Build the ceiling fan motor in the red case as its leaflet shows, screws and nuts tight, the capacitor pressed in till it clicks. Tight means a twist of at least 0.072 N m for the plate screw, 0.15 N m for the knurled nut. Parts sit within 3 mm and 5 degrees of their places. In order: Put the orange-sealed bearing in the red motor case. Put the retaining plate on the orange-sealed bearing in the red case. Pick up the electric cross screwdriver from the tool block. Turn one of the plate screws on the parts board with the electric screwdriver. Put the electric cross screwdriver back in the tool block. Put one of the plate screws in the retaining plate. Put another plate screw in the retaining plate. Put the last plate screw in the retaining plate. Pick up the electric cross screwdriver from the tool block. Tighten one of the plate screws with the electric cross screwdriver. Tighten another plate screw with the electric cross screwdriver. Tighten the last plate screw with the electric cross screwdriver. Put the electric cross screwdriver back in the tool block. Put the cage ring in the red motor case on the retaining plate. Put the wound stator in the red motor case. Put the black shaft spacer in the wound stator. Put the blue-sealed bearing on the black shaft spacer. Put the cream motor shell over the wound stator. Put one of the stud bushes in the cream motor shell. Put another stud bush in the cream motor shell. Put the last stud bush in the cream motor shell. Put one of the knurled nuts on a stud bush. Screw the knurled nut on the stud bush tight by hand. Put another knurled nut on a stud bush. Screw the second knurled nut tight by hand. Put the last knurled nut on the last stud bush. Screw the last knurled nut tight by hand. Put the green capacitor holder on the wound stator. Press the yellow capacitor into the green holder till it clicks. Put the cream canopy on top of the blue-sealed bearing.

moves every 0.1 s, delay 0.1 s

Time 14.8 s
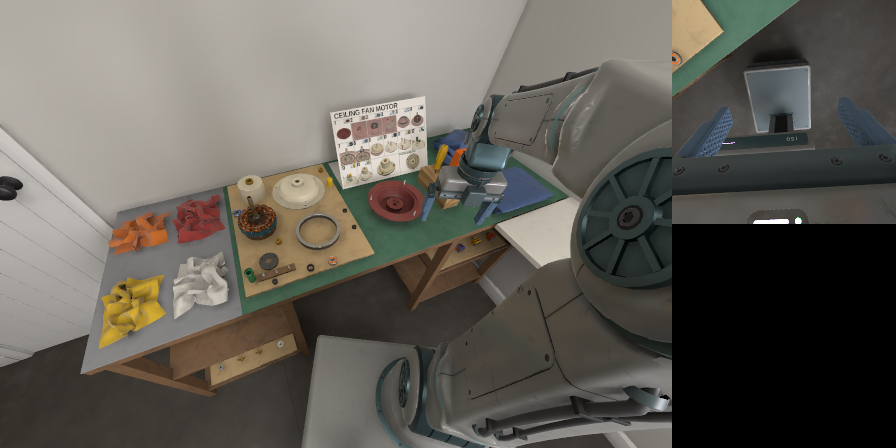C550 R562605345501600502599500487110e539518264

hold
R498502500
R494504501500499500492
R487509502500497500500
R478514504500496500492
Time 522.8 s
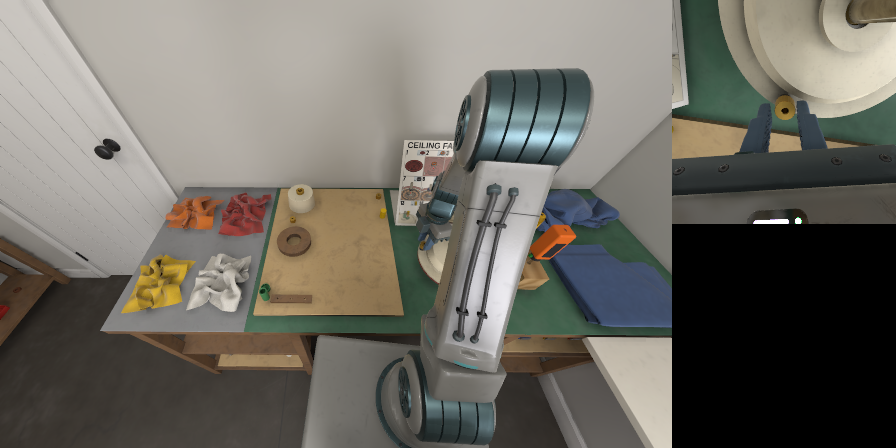C550 R567657363502600500524500403025e543532311

hold
R500500501500500500496
hold
R500500501500500500496
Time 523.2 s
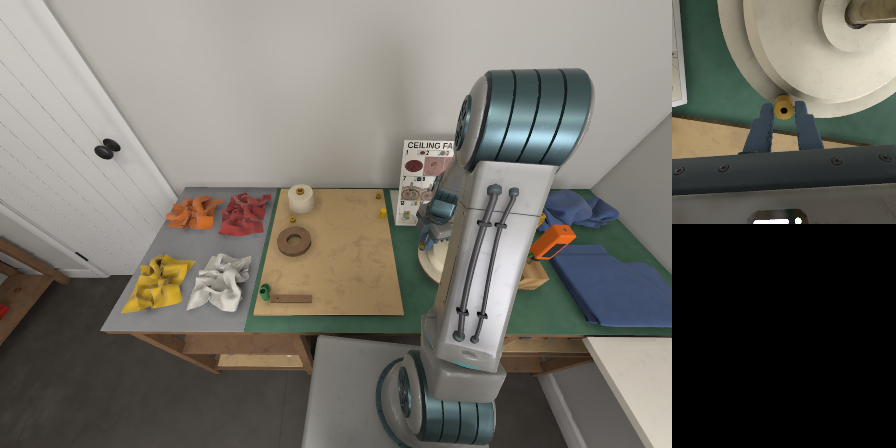C550 R567657363502600500525499403021e543532311

R500500501500511500500
R500501501500528500500
R500501500500539500500
R500501500500542500500
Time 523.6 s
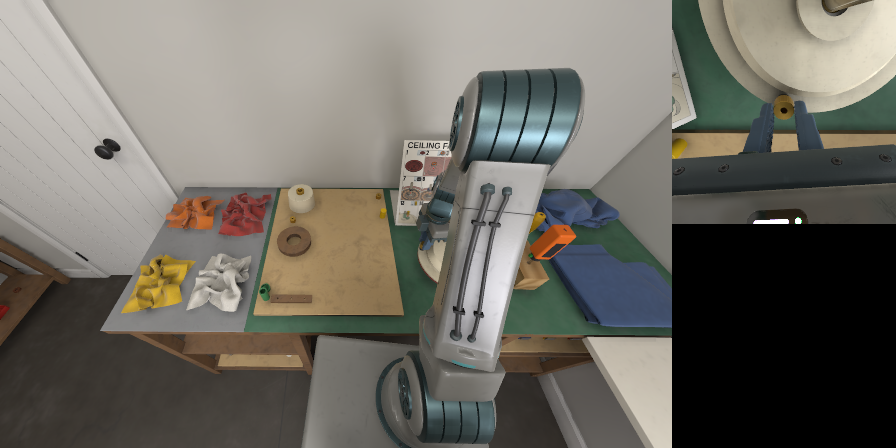C550 R567657363502600499499499400021e541532312

R500501500500543499500
R500501499500543499500
R500500499500542500500
R500500499500542500514
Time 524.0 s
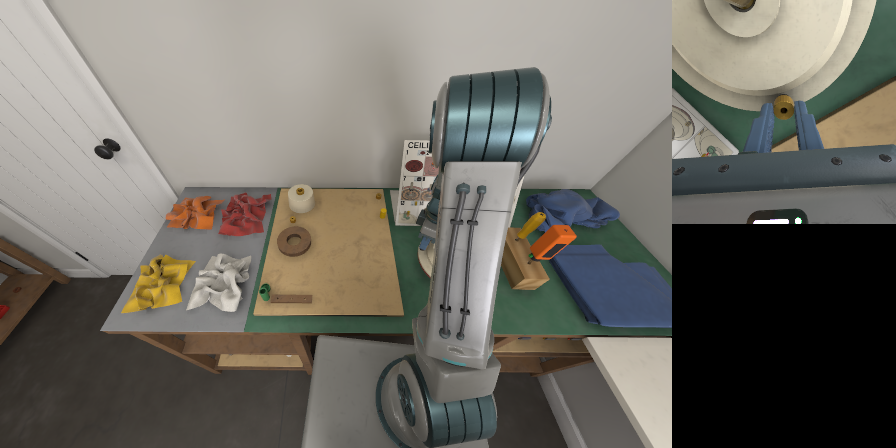C550 R567657362502600498441500420021e536533313

R500500499500532500505
R500500500500515500496
hold
R500500500500500500496
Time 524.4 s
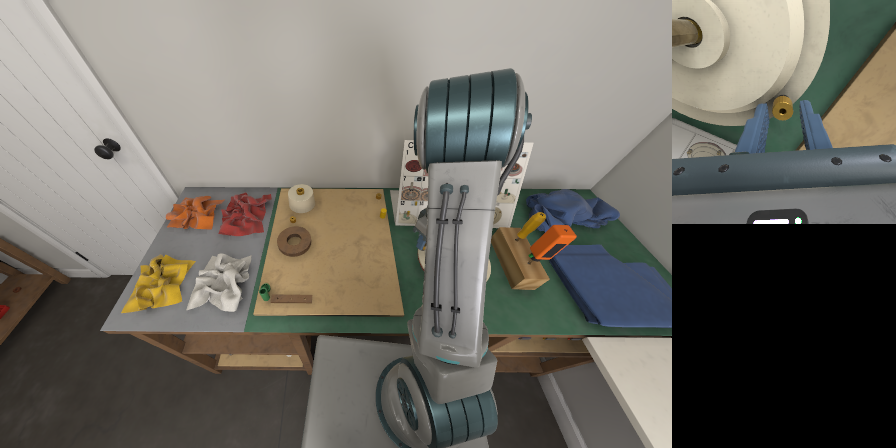C550 R567657361500600498416499446031e532534314

hold
R500500500500499500500
R500500500500485500500
R500500500500463500500
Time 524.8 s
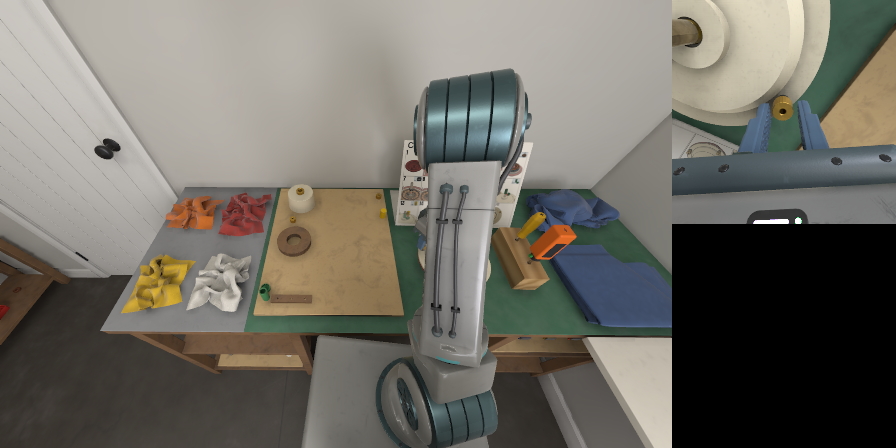C550 R567657361501600498417499444027e532534314

R501500500500449500500
R501500500500445500503
R500500500500444500500
R500500500500444500495
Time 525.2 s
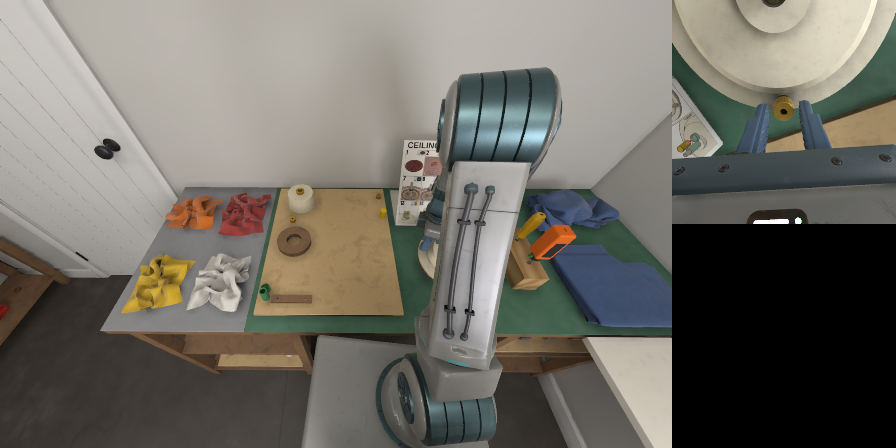C550 R567658362502600499476499403030e538532313

R501500500500459500500
R501500500500481500500
hold
R499500500500500500496
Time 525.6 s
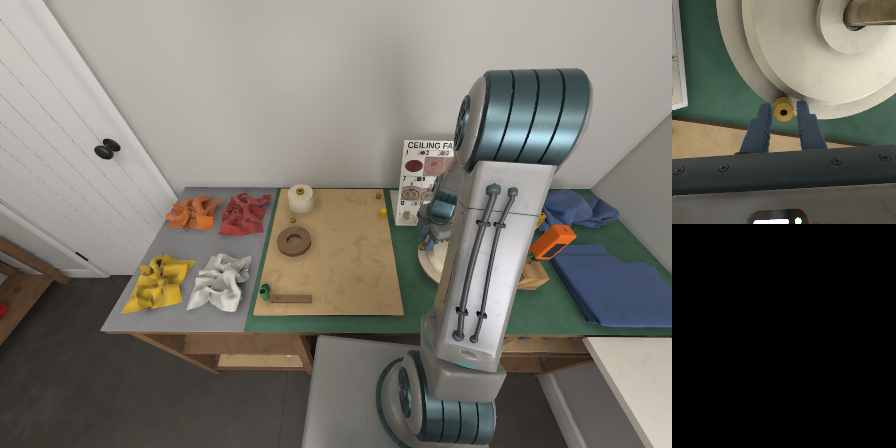C550 R567657363502600500524500403025e543532311

hold
R500500500500500500496
hold
R500500500500500500496
R500500500500514500500
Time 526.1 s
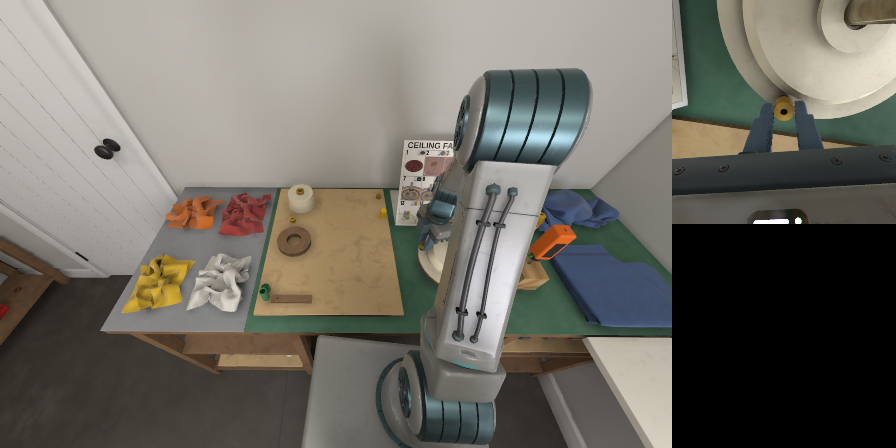C550 R567657363502600500524500403021e543532311

R500500500500536500500
R500500500500551500500
R499500500500555500500
R499500500500556500500
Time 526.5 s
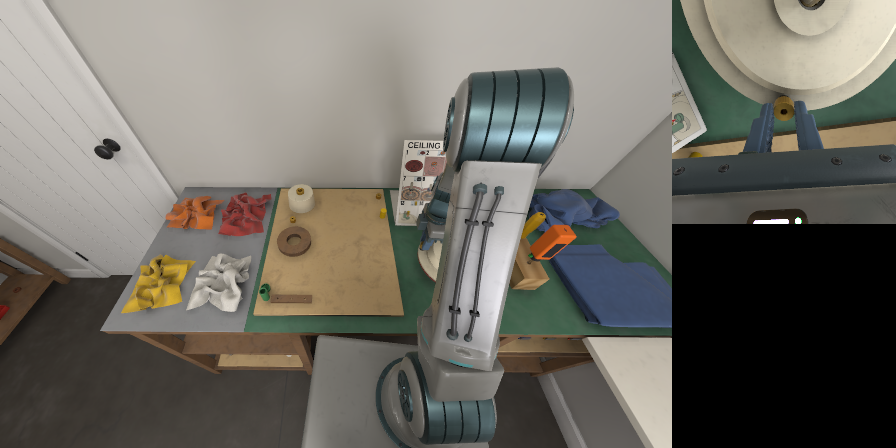C550 R568657363502600499480499402021e539532312

R499500500500555500500
R500500500500541500500
R500500500500519500500
R500500500500505500500
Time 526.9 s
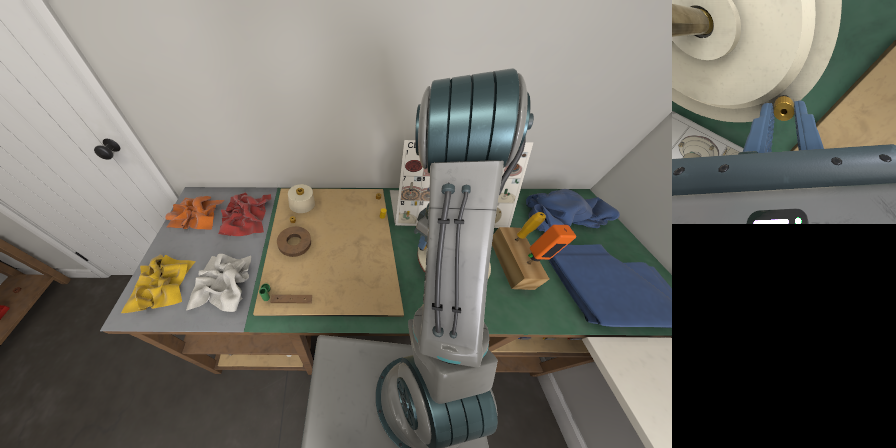C550 R567657362501600498419500442021e532534315

hold
R500500500500500500515
R500500500500500500505
R500500500500500500496
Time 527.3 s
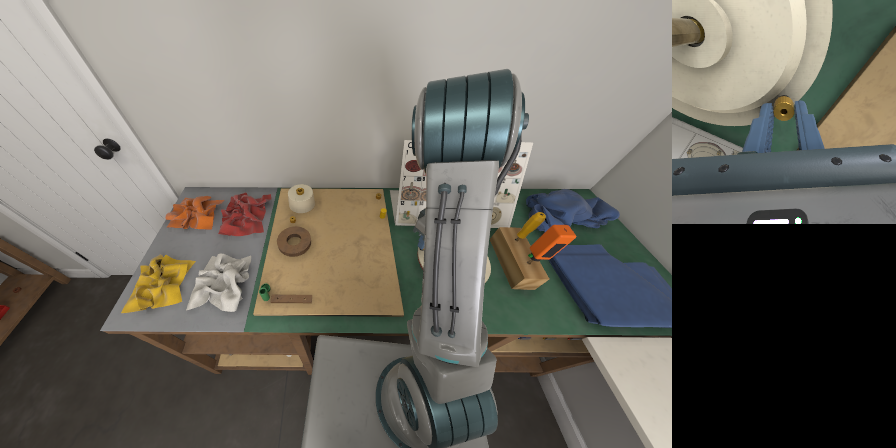C550 R567658362501600498416500445035e532534315

hold
R500499500500499500496
hold
R500500500
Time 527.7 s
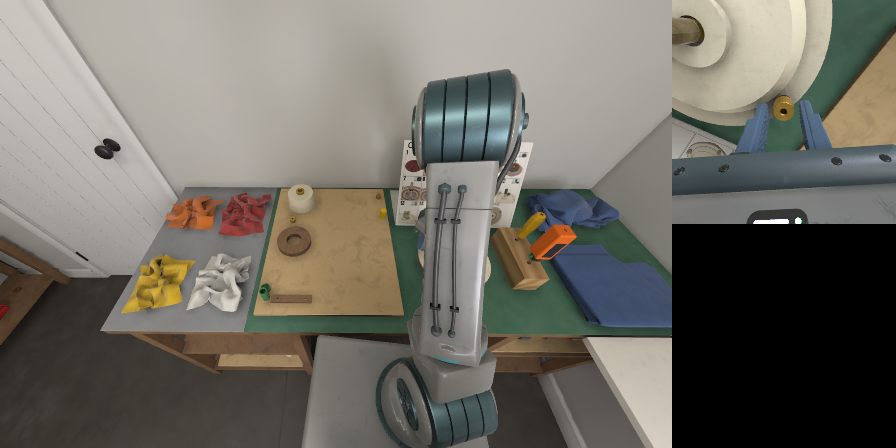C550 R567657362501600498416500445031e532534315

hold
hold
hold
hold
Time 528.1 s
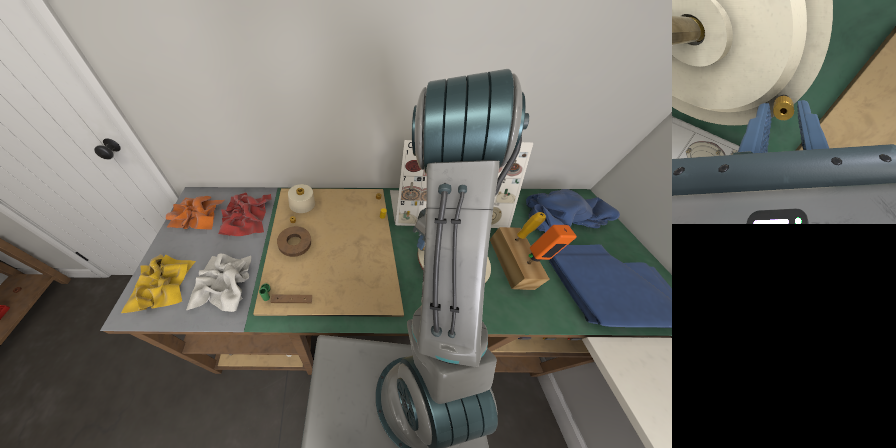C550 R567657362501600498417500445027e532534315

R500500500500486500500
R500500500500464500500
R500500500500450500500
R500500500500446501503
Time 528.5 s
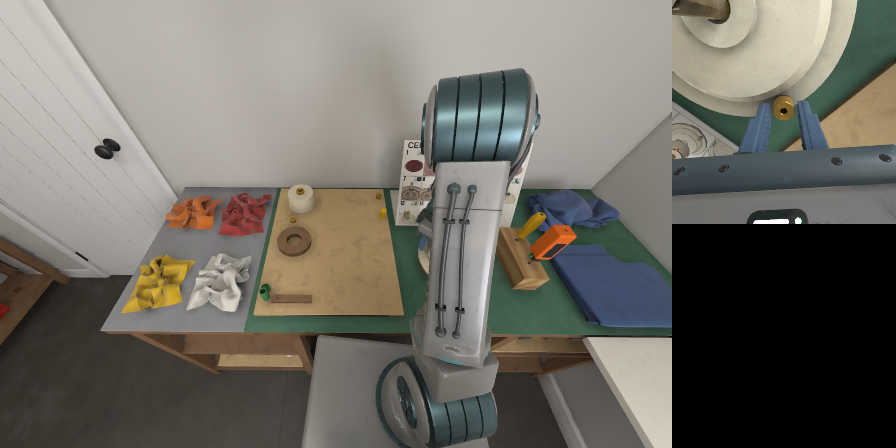C550 R567658362502600498440500420027e534533314

R500500500500445501500
R501500500500445500495
R500500499500459500500
R500500499500481500500
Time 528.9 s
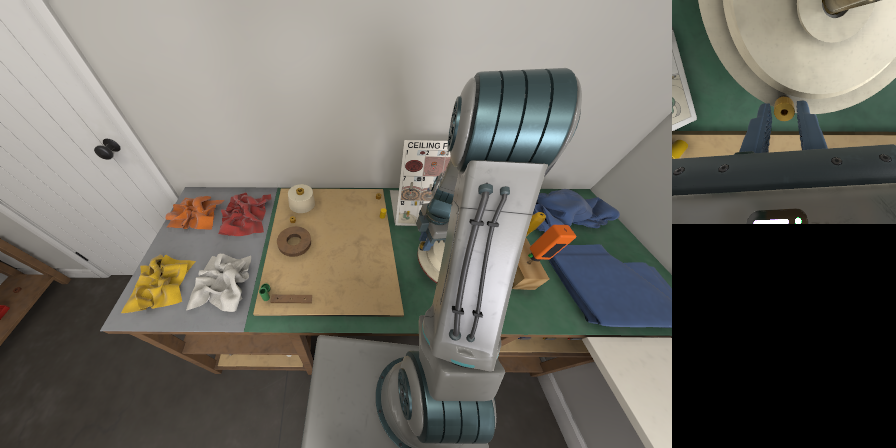C550 R567658363502600500514499401025e541532312

R500500500
R500500500500500500496
hold
R500500500500500500496
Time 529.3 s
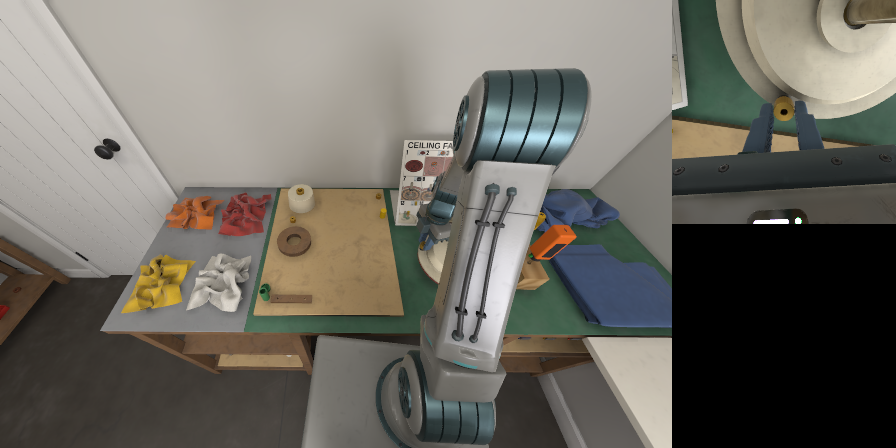C550 R567658363502600500523500403022e542532311

hold
R500500500500501500496
R500500500500514500500
R499500500500536500500
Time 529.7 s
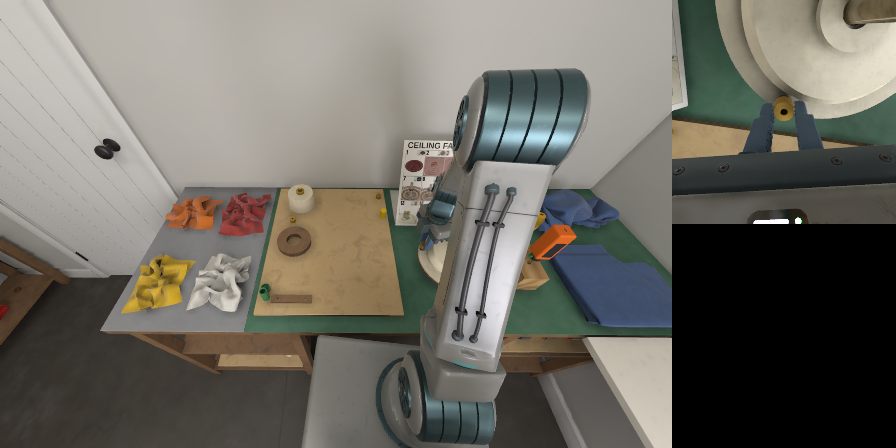C550 R567658363502600500521499402021e542532311

R499500500500550500500
R499500500500554500500
R499500500500555500500
R500500500500555500515
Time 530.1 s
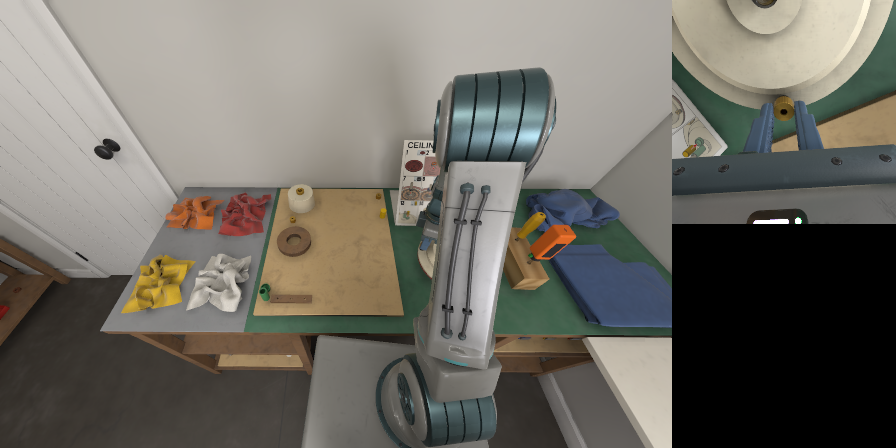C550 R567658362502600498451499413021e537533313

R500500500500541500505
R500499500500519500500
R500499499500490500496
R500500499500464500500
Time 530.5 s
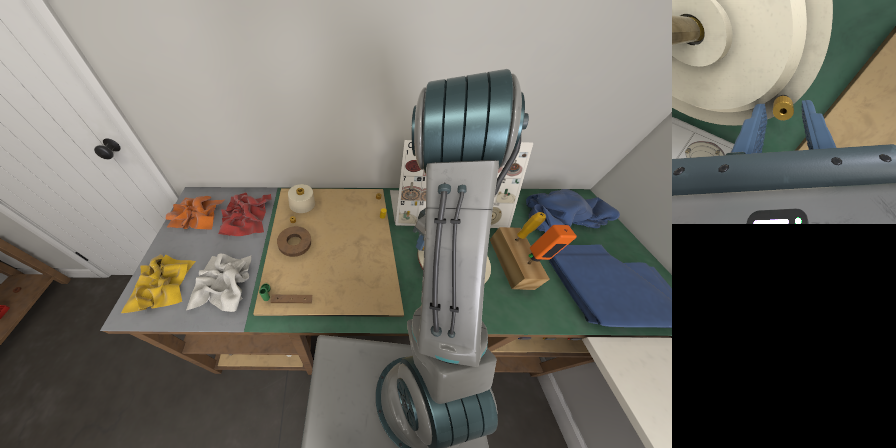C550 R567657362501600498418499443036e532534315

R500500499500450500500
R500499500500446500500
R500499500500446500496
R500500501500446500500
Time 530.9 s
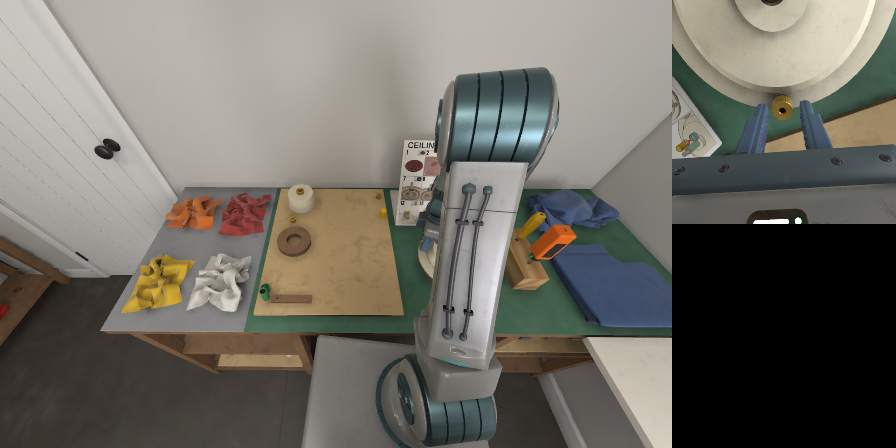C550 R567657362502600499476499403032e537532313

R500500501500460501500
R500500500500481501500
hold
R500500500500500500496
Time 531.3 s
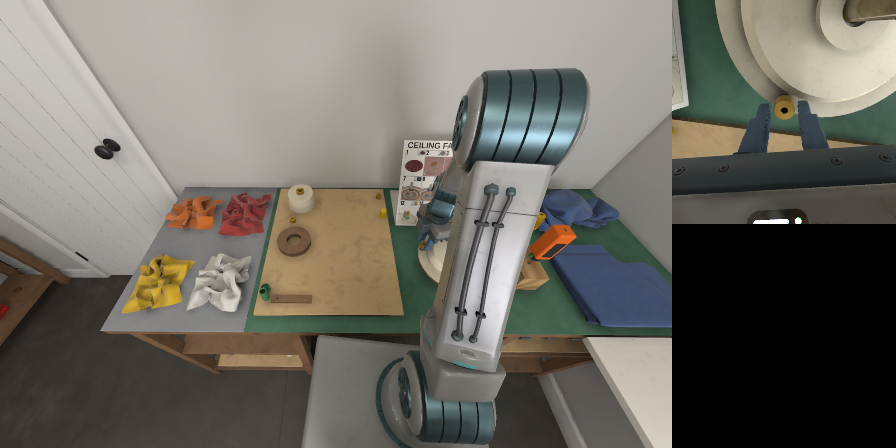C550 R567657363502600500522499403027e542532311

hold
R500500500500500500496
hold
R500500500500500500496
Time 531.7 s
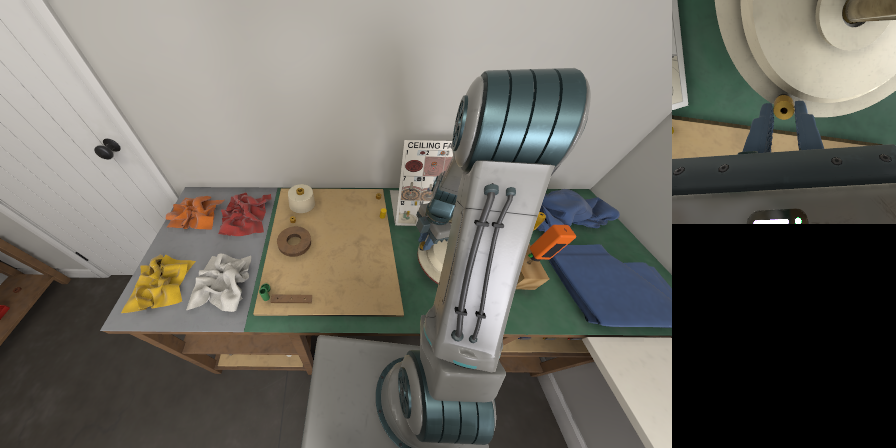C550 R567657363502600500522499403021e542532311

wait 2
R500500500500514500500
R500500500500536500500
R500500500500550500500
R500501500500553500500
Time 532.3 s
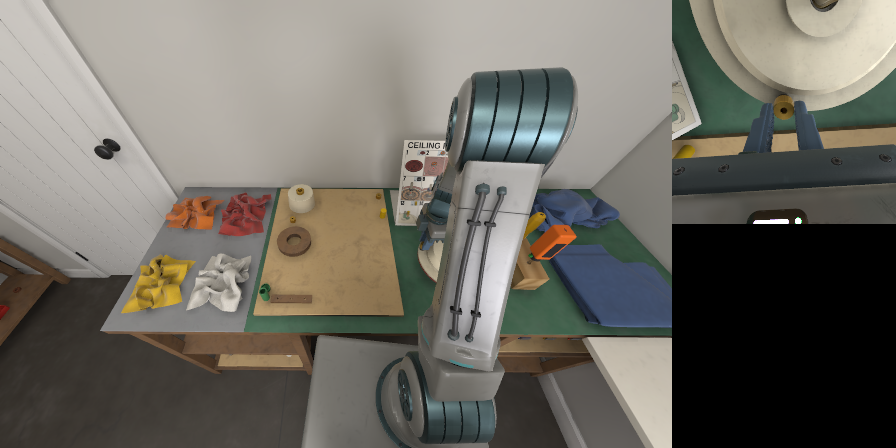C550 R567657363502600499488500401021e540532312

R500501500500553500500
R500501500500554500500
R500501499500540499500
R500501499500519499500
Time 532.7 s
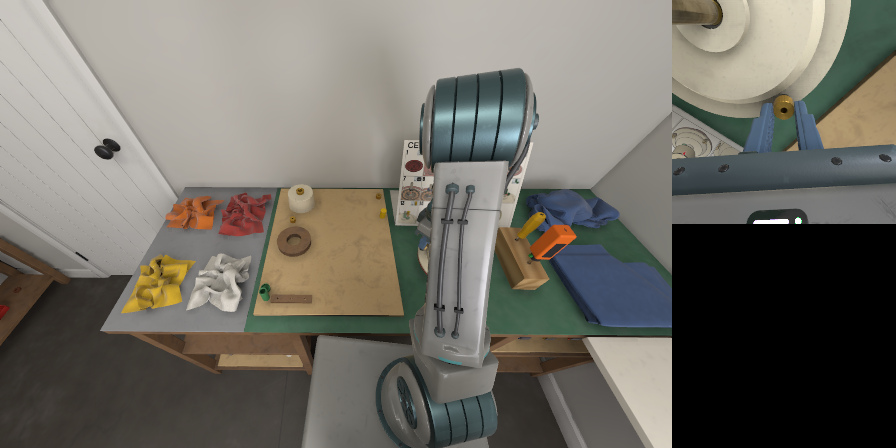C550 R567657362501600499422500437021e533533314

hold
hold
R500500499499499501515
R500500499499499501505
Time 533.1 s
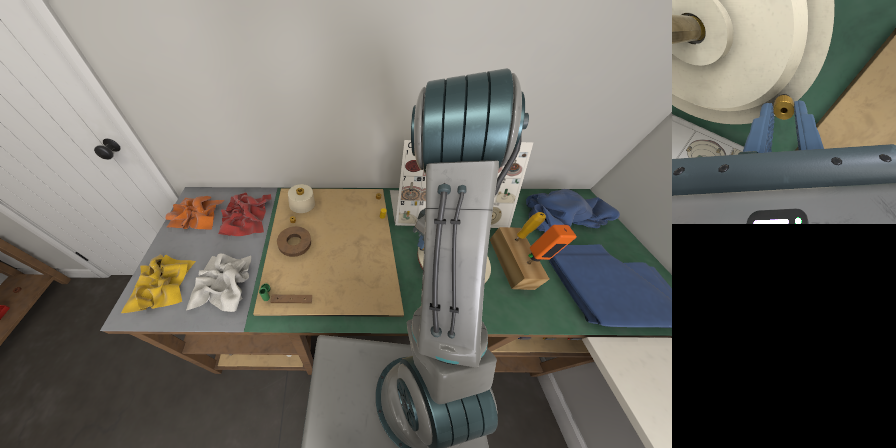C550 R567657362501600499417500444021e531534314

hold
hold
R500500500500495499500
R500501500500476500500
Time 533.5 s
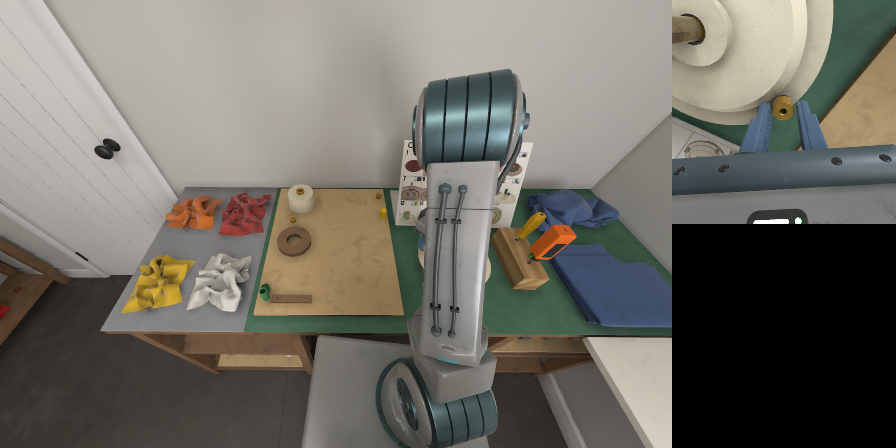C550 R567657361500600498418499443026e532534315

R499501500500457500500
R500500501500448500500
R500500500500446500500
R500500500500446500500
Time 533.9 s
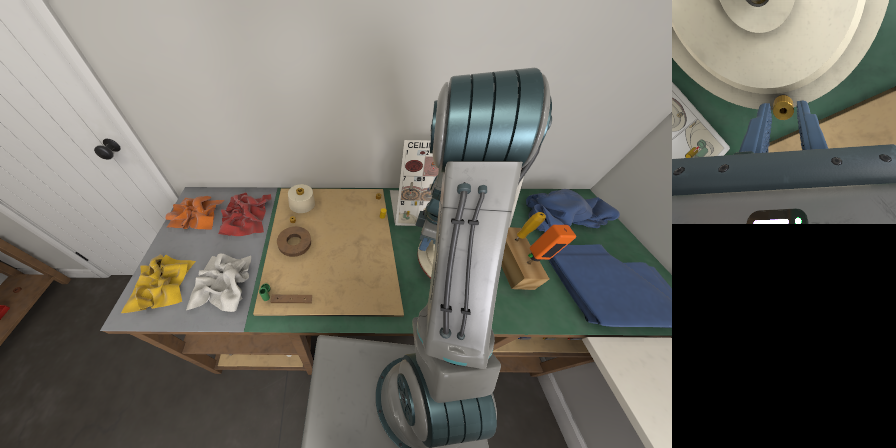C550 R567658363502600499466499406026e536533313

R500500500500452500500
R500499500500471500500
hold
R500500500500498501500
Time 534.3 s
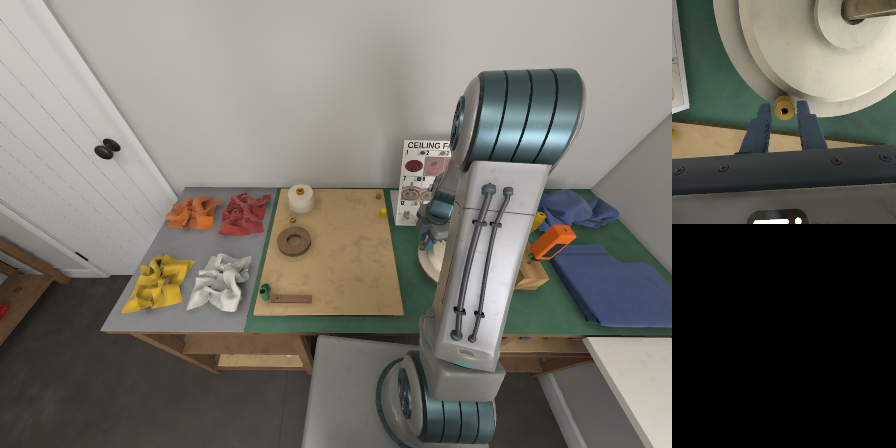C550 R567658363502600500521500402026e542532312

R500500500500500501496
hold
R500500500500501500496
hold
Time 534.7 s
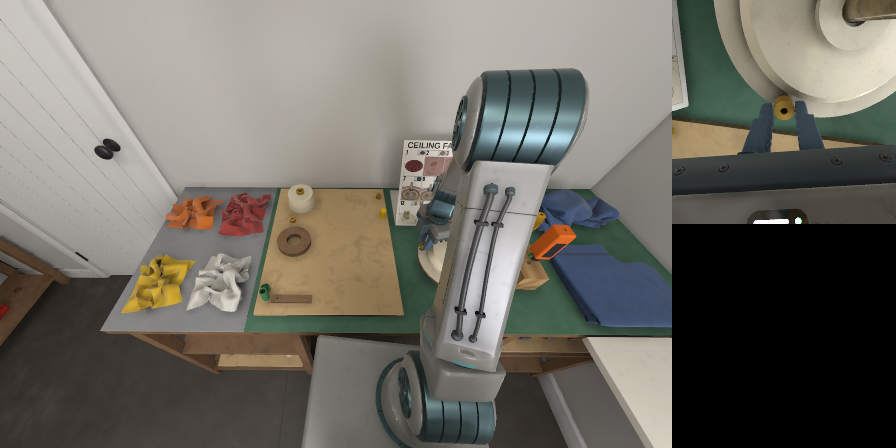C550 R567658363502600500521500402021e542532312

R500500501500505500496
R500500501500524500500
R500500501500543500500
R500500500500552499500
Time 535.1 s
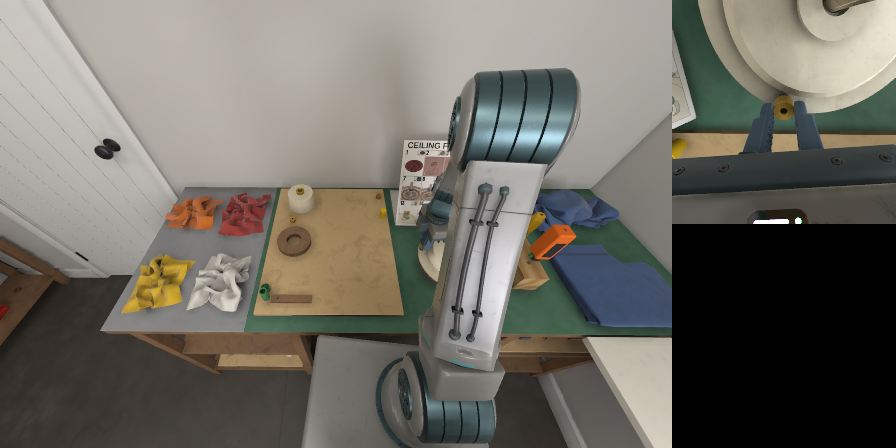C550 R567658363501600499498499400021e541532312

R501500500500553499500
R500500500500553500500
R500500500500548500515
R500500500500529500505
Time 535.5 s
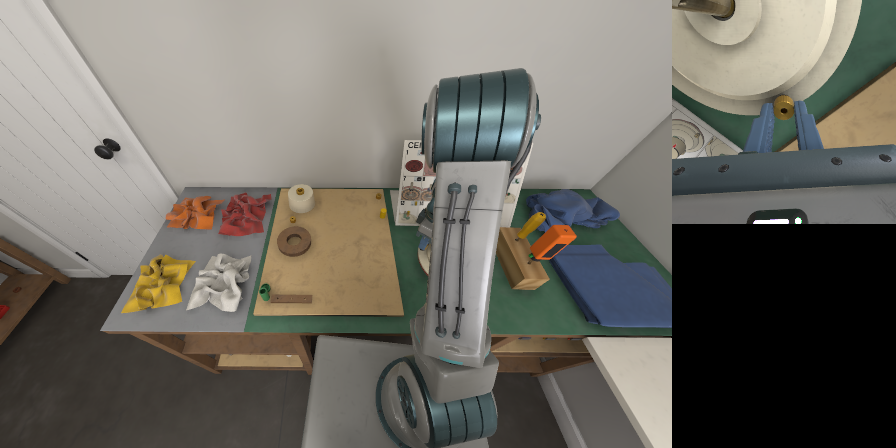C550 R567658362501600498428499430021e534533314

R500500500500510500500
hold
R500500500500495500500
R500500500500476500500
